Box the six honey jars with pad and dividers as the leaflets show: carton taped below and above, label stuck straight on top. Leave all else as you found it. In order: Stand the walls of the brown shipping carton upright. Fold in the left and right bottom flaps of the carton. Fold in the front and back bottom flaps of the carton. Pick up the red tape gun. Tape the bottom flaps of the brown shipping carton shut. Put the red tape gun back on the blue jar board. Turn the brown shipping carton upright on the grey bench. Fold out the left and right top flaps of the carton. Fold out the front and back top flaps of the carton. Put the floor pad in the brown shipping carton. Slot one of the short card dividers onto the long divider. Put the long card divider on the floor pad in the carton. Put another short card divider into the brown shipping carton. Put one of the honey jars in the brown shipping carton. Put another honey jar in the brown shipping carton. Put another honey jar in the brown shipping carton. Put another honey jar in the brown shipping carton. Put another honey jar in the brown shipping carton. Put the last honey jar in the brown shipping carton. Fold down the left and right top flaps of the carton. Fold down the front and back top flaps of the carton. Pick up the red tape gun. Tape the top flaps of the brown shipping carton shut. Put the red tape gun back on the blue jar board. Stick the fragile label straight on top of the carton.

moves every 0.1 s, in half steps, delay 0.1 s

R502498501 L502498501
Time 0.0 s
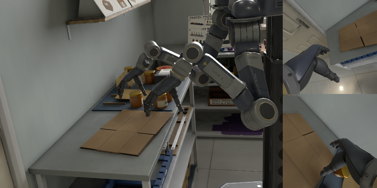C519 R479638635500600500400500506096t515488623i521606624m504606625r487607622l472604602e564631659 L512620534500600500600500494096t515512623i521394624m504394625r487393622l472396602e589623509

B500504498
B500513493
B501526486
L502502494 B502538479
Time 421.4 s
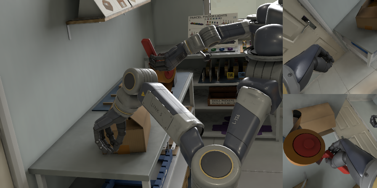C519 R509586583420500559454562437016t517532624i523563626m504561625r489559620l473557609e622568615 L472617465500600500589500455000t512456622i522451625m504449626r488449622l472448609e529597390

B500506499
Ri495476490m501490496l501500500
hold
hold
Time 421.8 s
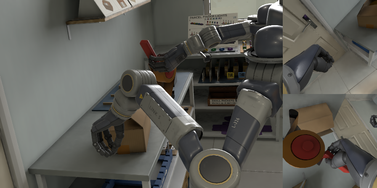C519 R508586581420500560453562437016t516531624i525562625m505561625r488559620l473558609e621568612 L471617462500600500589500454000t512456622i522451625m504449626r488449622l472448609e528597387

hold
Ri496475489m500491496l499499499
hold
hold
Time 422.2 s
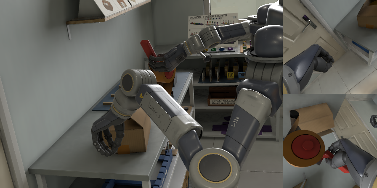C519 R508586581420500560453562437016t516531624i523562626m506561625r488559620l473558609e621568612 L472616463500600500589500454000t512456622i522451625m504449626r488449622l472448609e528597387

hold
Li501500500
Lt513497500i501486504m500497501r499498501l500499500
Lt535482490i504454502m498470507r498485505l497493502
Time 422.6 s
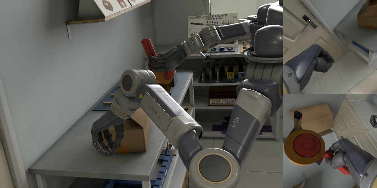C519 R508586581420500560453562437016t516531624i520563626m506561625r488558620l472557608e621568612 L471616463500600500589500454000t512456622i522451625m504449626r488449622l472448609e528597387

Lt544467477i508427487m499432499r495446502l488474501
Lt533457464i504425469m501417483r495421484l487452492
Lt508456459i500452471m502439475r498434475l490444478
Li497481484m502470480r500464477l498462480
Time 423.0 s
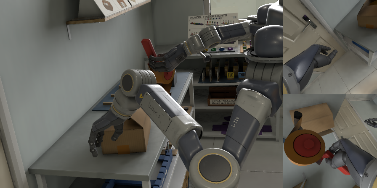C519 R508586581420500560453562437016t516531624i520563626m506561625r488558620l472557608e621568612 L471617463500600500589500454030t559425601i529379617m502382627r482395624l461420610e528597387

Lt494486485i499494494m501489490r501487489l501482487
Lt497496496i500496495m500492492r500493493l502492493
R502488501 L503500509502500501500t499499500l501495495
R498456506500496500500 L506508555503502507500t499499500i500500499
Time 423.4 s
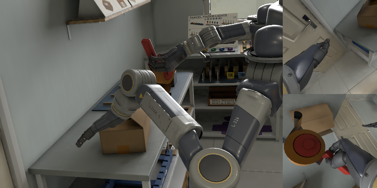C519 R508586581420500560453562437016t516531624i520563626m506561625r488558620l472557608e621568612 L471616463500600500589500454026t555396572i527360602m504350606r483358600l460380588e528597387

R492426512497492501500 L508516598505502511500t499500501i500496495m500499499r500499499l500498497
R484422520497490501500 L510518616508502513500t500500502e451510561
R476434527496488502500e515450489 L511518619507502515500t500500502
R469448535494484501500e504492498 L510516616507502515500t501500501l500499499
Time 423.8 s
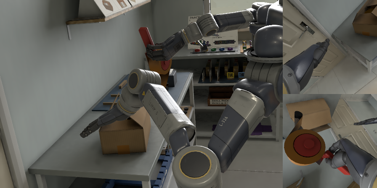C519 R506574584417502556456561433016t516531624i520563626m506561625r488558620l472557608e625554610 L473620481494600504588507453027t554396573i526360601m504347602r482355598l460378586e520600396

R461460546492480502500e495510504 L509518618508502513500
R452474557492478504500 L508518617508502513500t502501500
R446488565492476504500 L509518615507502515500l499498498
R443496565491474503500 L511518614509504516500t500500501
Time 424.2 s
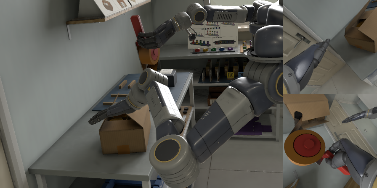C519 R497565594410503544465555424016t516531624i520563625m506561625r488558620l472557608e624557611 L474624508484598509586518453028t556396574i526359601m504347602r482355598l460377585e511602415

R443502563491474503500 L510518616510504514500t499500500e484506591
R450512555493476503500 L507518614508502513500e487498593
R458524547495480504500 L508516612508502513500t497499500e495498596
R466540535495484504500 L511516612510502514500t498499500e504498597
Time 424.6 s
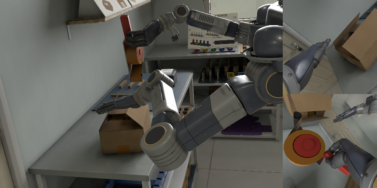C519 R484567608403504525480547414016t516531624i520563626m506561625r488558620l472557608e609577613 L475628534474596515583529452029t557397574i526359601m504347602r482355598l460377585e507603436

R474554528496488502500 L508516612509502516500t498499500e511496597
R482568519499492502500 L507518614509502516500t501500500e519494600
R490574515499496502500 L508520602508502513500e523494591
R498558511492498502500 L507530558e520504552
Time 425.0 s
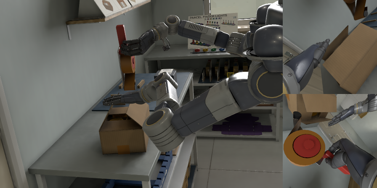C519 R477580615401503515488543410016t515531624i520563625m506561625r488558620l472557608e600587611 L477632561465591520578541453028t555396574i526359601m504347602r482355598l460377585e510602458

R502536511487500501500 L504540512t501500500e514514515
R503528509486502503500 L503546492e511520498
R503528509484502501500 L503548492502500501500t501500500e511520498
R503530514484500501500e479540478 L502552494t499500500l501500500e512518501
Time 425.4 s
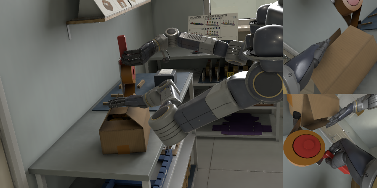C519 R477591618401502514488534407016t515531624i520563625m506561625r488558620l472557608e599595608 L478640569462590523577544453030t557396574i527356597m504347602r482355598l460377585e513604465

R500530517483500503500e470552470 L499556494i499501501
R498536518483502500500e467550467 L497560493
R497532515484502501500e465546466 L497548493i499502501l500501501
R502522511488500504500e467538467 L506540492t499500501i499504503l499499498
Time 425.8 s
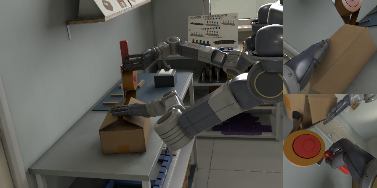C519 R477598622401503514487521403016t515531624i520562625m506561625r488559620l472557608e594605602 L479649569460589524576547454030t555396574i527355596m504347602r482355597l461377586e516608465

R507516505492500502500e470526472 L510536492i500502500
R506506502496502499500e481512485 L510538492t499500501l499499498
Re492502497 L509538494t501501501i500503500l499499498
R499496497500500500500 L506528495i501502500
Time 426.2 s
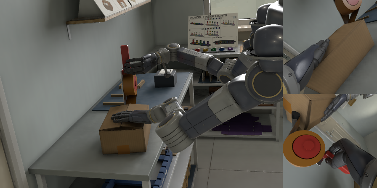C519 R477603624401503514486513402016t515531624i520562625m506561625r488559620l472557608e588612596 L480656568461589524576546454029t553395573i526356595m504346602r482355597l460378586e518610465

Lt503502502m501501501l500499498
Li501501501l500499498
Lt503502502m501502502l500500498
Lt503502502i500501502r500502502l500500498
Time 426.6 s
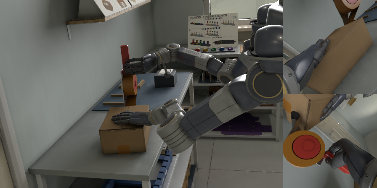C519 R477603624401503514486513402016t515531624i520562625m506561625r488559620l472558608e588612596 L481657569461589524576545454029t554395574i527357594m504345600r482354596l460377585e518610466

Li500501503m501502503l500500498
Lt504503502m501502503l500500497
Ll499499496
Li501502503r501502503
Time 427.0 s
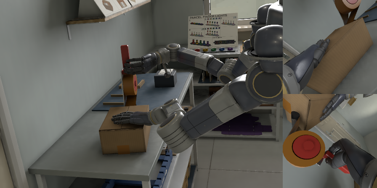C519 R477603624401503514486513402016t515531624i520562625m506561625r488559620l472558608e588612596 L481657569461589524577545454030t555396574i527356595m504345601r482354596l460377585e518610466

R499496497 Li500504505l500499499
Li500502503r500503503l500499500
Li500502503r500502502l500499501
R501496498 Lr500502502l500501502
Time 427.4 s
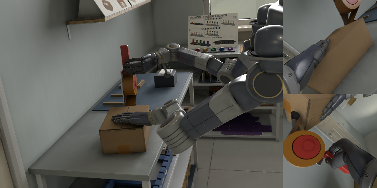C519 R477603624401503514486513402016t515531624i520562625m506561625r488559620l472558608e588612596 L480657568461589524577546455030t555396575i527356596m505346601r483354597l460376582e518611465

Lr500503503l501502503
R501496491503500499500
R501498481507498500500 Lm499502502
R500500476510498500500 Lt504502501i499503503
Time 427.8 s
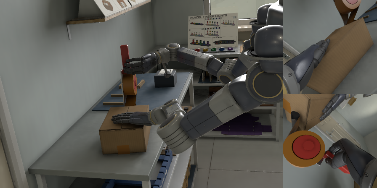C519 R477603623401503514486513402016t515531624i520562625m506561625r488559620l472558608e588612596 L480657569461589524577546455031t555396575i527356596m505346601r483355597l460377585e518611465

R498500474510498500500 Lm499503503r499503504
R499498477502500501500
R500498483487506505500
R499498487477510509500 Lm500503504
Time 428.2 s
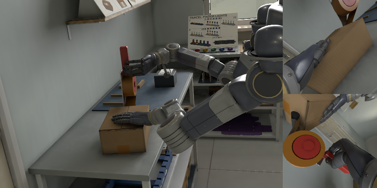C519 R477603619401502513487518402016t514531624i520562625m506561625r488559620l472558608e589614595 L481657569461589524576546454030t556396574i526356596m504346601r482355597l460377585e518611465

R498498489476512507500
R498496489476510507500t498538482i500479490m499491496r501494498 Lm500504504
R498496489474510509500e507522478 Li500503504m500503503
R498496489474510509500t502540482i499484493m499493498
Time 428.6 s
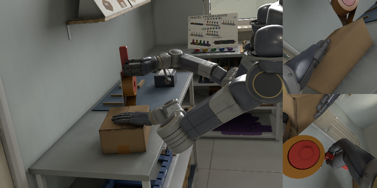C519 R476603617402500521479499402016t510528624i522557624m505560624r488560620l472560609e590620589 L481657569461589524576546454030t556396574i526357596m504346602r482355597l460377585e518611465

R500496490476510507500t503542482i497488495m499494498r500494498 Lm501504504r501503503
R498496492481508506500t505543481i497490495 Lt502502501i501503503
R500496493491502503500t508543481m500495498l499494499 Li501502503
Rt510543481i498491496r500493497 Lr500503503
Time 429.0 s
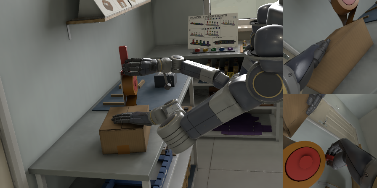C519 R476603616404498529472482406016t506526624i522554623m504559624r489562620l473564610e592625584 L480657569461589524576546454030t556396575i527357597m504347602r482355597l460377585e518611465

Rt511544481 Lt502501501i500502502
Rt512544481l498492498 Lt504502501i499505506
R499498494r500494498 Lt502501501i500503503m500504505
Rt513544481 Lt502501501i500506506
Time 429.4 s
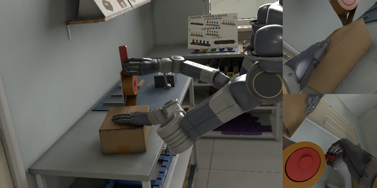C519 R476603616404498529472482406016t506525624i521554623m504559624r489562620l472564610e592625584 L481657569461589525576546454030t556396575i526357597m504347602r482355597l460377585e518611465

Rt514544481l498493499 L506522492i501502502
Rm500496498 Lt502501500i501502501r501503503
Rt515544480 Li501501500m500503503r501503503
R500492490t515545480l497492499 Li501502500
R500486486497498501500t516545480i499491496 Lm500503503r500502503
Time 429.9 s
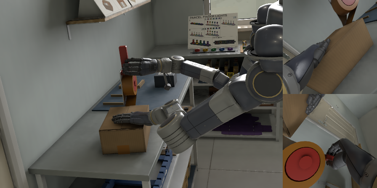C519 R476603616404498529472482406016t507525624i521554623m504559624r489562620l472564610e591625585 L481657569461589525576546455029t556396574i527357598m504347602r483356598l460377585e518611465

R501482484499496502500 Li500504503
R500480483499494502500t517545479m500496499 Lt502501501i500502501
R499480480500496500500i499492496l496492499 Lt501501502i501500500
R499480480500496500500t517546479
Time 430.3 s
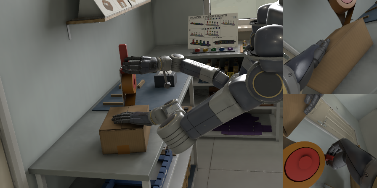C519 R476600615404497527474484405017t508525625i521554623m504559624r489562620l472564610e591624585 L481657569461589524576546454030t556396574i527357596m504346601r482355597l460377585e518611465

R500486478502496501500t517546479i499492497l495493499 Lt502502502i501499499
R499490473503496499500t518546479l495494499 Lt502502501i500500501m501504505
R499494470504498498500t518546478l494494499 Li500500501
R498496472506500499500t518546478 Li499502503
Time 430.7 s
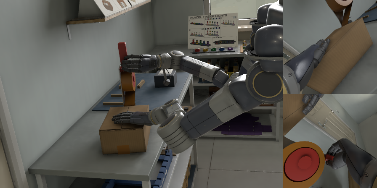C519 R476597612403495524476491403017t509525625i521554623m504559625r489562620l473564610e591624586 L481657569461589524576546454030t556396574i528356595m504346601r482355597l460377585e518611465

R498496472506500499500t518546478 Lt501501502i499501502
R498498472506498499500t519546478i499493497l493494499 Lt503502502i499501502m500504504
R498498472506498499500 Lt501501502
R497500469504498498500e506504499 Lt502502501i500501501
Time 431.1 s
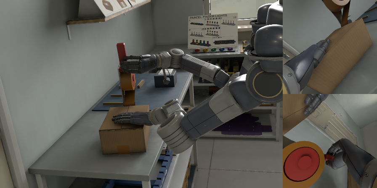C519 R475596607403494524476500403017t510525625i521554623m504559625r489562620l473563610e592624585 L481657569461589524576546454030t555396575i527356596m504346602r482355597l460377585e518611465

R497502469504500498500t519547478l493495499e506504499 Li500500499m501504505
R496502471506500499500t520547477l492495499e503504495 Lt502502501i501500500r501503503
R498504472506498499500e502504494 Lt500501502i501502502
R498506472506498499500e502506494 Lt499500502m502505505r502504503
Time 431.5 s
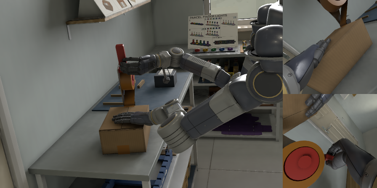C519 R475596603403492524475509403017t511525625i521555623m504559625r489562620l472563610e593624586 L481657569461589524576546454032t558397574i526355595m504346601r481355597l460377585e518611466

R496510473507500497500e503506495 Lr502504504
R496510473507500497500
R498508472504500498500 Lr501503503
R498508472506498499500i500493497 Li499501502r501503504
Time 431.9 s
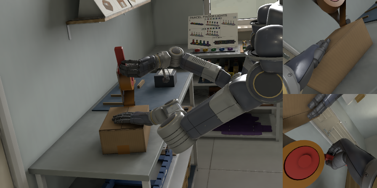C519 R474596598403491523476519405017t511525625i521555623m504559625r489562620l472563610e593625585 L481657569461589524576546454030t556396574i527356596m505346602r483355597l460377585e518611465

R498508472507498497500
R498506472507500497500
R498506472506500499500
R498506472504498498500i499493498 Li499503502r500504504
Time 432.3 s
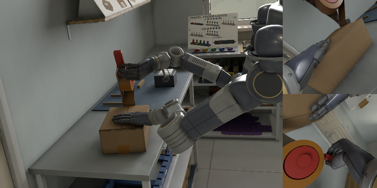C519 R474598594403490522476529407017t512525625i521555623m504560625r489562620l473563610e594625585 L481657569461589524576546454030t556396574i527356596m505346602r483355597l460377585e518611465

R498508472504498498500 Lm500505505
R498508472506500499500 Li499502501
R498508472504500498500 Lt500501501i500502502
R498508472504498498500 Li500500501
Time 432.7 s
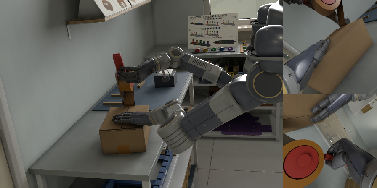C519 R473599590403489521476538410017t513525625i521555624m504560625r489562620l473563610e594626584 L481657569461589524576546454030t556396574i526357596m504347602r482355598l460377585e518611465

R499512470506498499500m500496499
R497518466507500497500i499493497 Li499502503
R496522463509500497500 Lt501501501
R495528461511500498500m500495498e504508491
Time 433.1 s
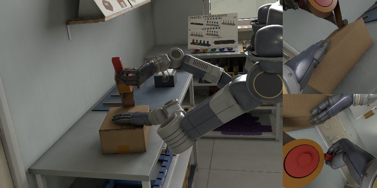C519 R473599584403488520477546414017t513526625i521556624m504560625r489562620l472563610e594626584 L481657568461589524576546454030t554396574i527356596m505347602r483355597l460377585e518611465

R495528458511500498500 Li500502502
R496526456509500497500
R496524453505500496500 Lt501501501m500505506
R496520453502500497500
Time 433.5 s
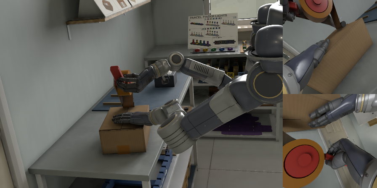C519 R472603575403486518477557421017t513526625i521556624m504560625r489562620l472563610e594627582 L481657568461589524576546454029t554396574i527356597m505347602r483355597l460377585e518611465

R497516454499500497500i500493498
R496514453498500499500
R497512466l493495498 Lm499505505r499503504
R500510483494500498500
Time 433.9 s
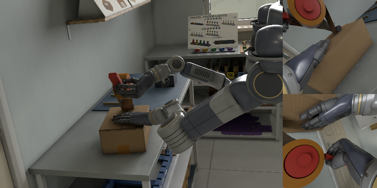C519 R471605566403486518478562425017t513526625i521556624m504560625r489562620l472563610e593629580 L481657568461589524576546454030t554396575i527357597m505347602r483355598l460377585e518611466

hold
Ri499494498m500496499l494494499 Lr499503503
Lr499502502
L503510495
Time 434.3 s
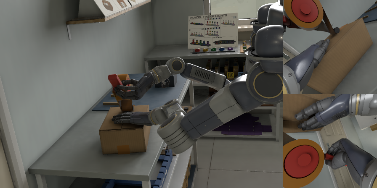C519 R471605564403486517478563425017t513526625i521556624m504560625r489562620l472563609e592629579 L481657568461589524576546454029t554396575i527357597m505347602r482355598l460377585e518611466

L503492495r500503503
L515486496499500502500
L534488499504500508500t502500500m500503504r500502502
Rt518546476 L555500504509498516500t501500499i500499499r500498498
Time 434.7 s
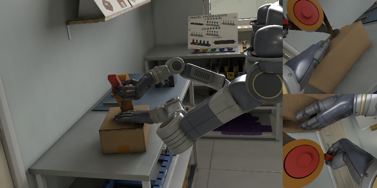C519 R470605564402486517478563425017t513526625i521556624m504560625r489562620l472563610e592629579 L483655568460589524576547454028t555397575i527358598m504351606r482358600l460377585e518611465

L574512509513498521500t500499499m500497497e528522516
L571520510511500520500t498499499m500496496r500498498
L550524508508500513500t495498500i500499499r500499499
Rl495494499 L530528506504500508500t497499500m500499498
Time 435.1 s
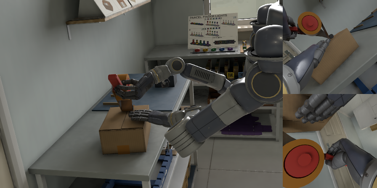C519 R471605564403486517478563425017t513526625i521556624m504560625r489562620l472563610e592629579 L497658570449580531569560459030t556396574i527357597m504347603r482356598l460377585e523615468

L517532504t499500500
L508524503t502501500m500504504
Ri499494498r500493497 L509520501m501501500
L507520500m502504504l501503504
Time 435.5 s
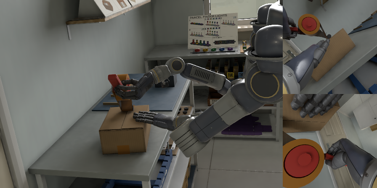C519 R471605563402486517478563425017t513526625i521556624m504560625r489562620l472563610e592629579 L499661571445577532566564460030t554396574i526356596m503346602r482355597l460375582e527617470

Li501501501m502501500
Rr500494498 Lm503505504l501504505
R499510502 Lm503501500e509510497
Ri500494498 Li501502501m503505504l501505506e521526490
Lm503501499l501505506e532536485
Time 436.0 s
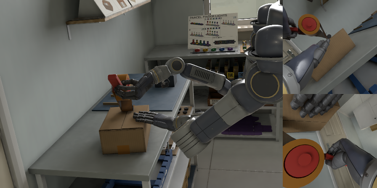C519 R470605563402486517478563425017t513526625i521556624m504560625r488562620l472563610e592629579 L499661571445577532566564460031t555396574i527356596m503346601r482355597l460375583e527618470

Li500501502m503505503l501506506e537538484
L509520501i500502502m504501498l501506507e541536487
Ri499495498 Li500502503m503502499l502506507e541532489
Lm502498496r501501501l502505507e540528491
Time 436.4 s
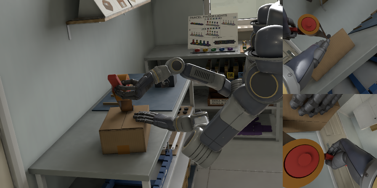C519 R470605563402486517478563425017t513526625i521556624m504560625r488562620l472563610e592629579 L500661572445577532566563460030t555396574i526356595m506347601r481354596l459375582e534625467

Lm499499499l503506508e539526493
Ri500494498m500495498 Li501503504m498498500l503507509e541524494
Lr501501501l503507508e541522497
Li501502503m499501503r501501501l504507508e540518498
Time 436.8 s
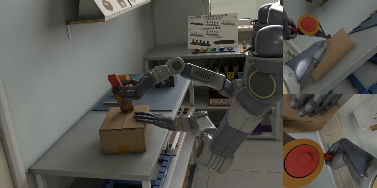C519 R470605563403486517478563425017t513526625i521557624m504560625r488562620l472563610e592629579 L500661571445577532566563460031t555396574i526355596m505345599r482355597l459375582e543631466

Li501503503r501501501l504507508e537516499
Li501504504l504509510
Li501504504e514506500
Ll504510510
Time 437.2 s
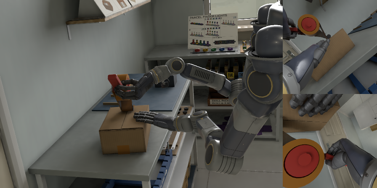C519 R470605563403486517478563425017t513526625i521557624m504561625r488562620l472563610e592629579 L500661572445577532566563460030t555396574i527356596m505346602r483355597l459376583e549634466

Lr500501502l504510510
Rr499494498 L506520499l504510510
R500510500
R499510487 Lr500502502l504510510
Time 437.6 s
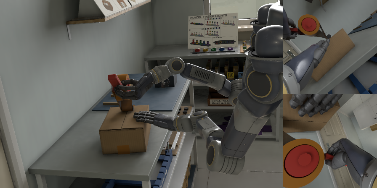C519 R470605563403486517478563425017t513526625i521557624m504561625r488563620l472563610e592629579 L500661572445577532566564460030t555396574i527356596m505346602r483354597l460376583e550634466

R498510472 Lr500503503
R498510460 Lr500502502l505510511
R498510457494500498500 Lr500501500
R496510456
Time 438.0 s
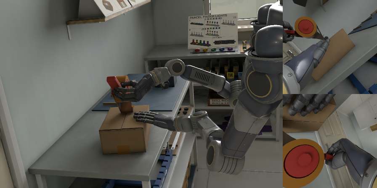C519 R470605557403486517478563426017t513526625i521557624m504560625r487563620l472563610e591630578 L500661572445577532566564460030t555396574i527356596m505346602r483355598l460376584e550634466

R496510456 Ll505511511
R498510457
R497510459493500500500 Li500503504l504512512
R497510459
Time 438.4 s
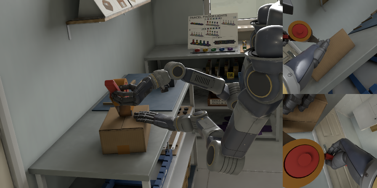C519 R469606548403486517478564426017t513526625i521557624m504561625r487563620l472563610e588631575 L500661571445577532566564460030t555396574i527357597m505346602r483356597l460376584e550634466

R497510459494500498500
R497510459
R497510459 Li500504503r500499500
R498510457 Ll505512512
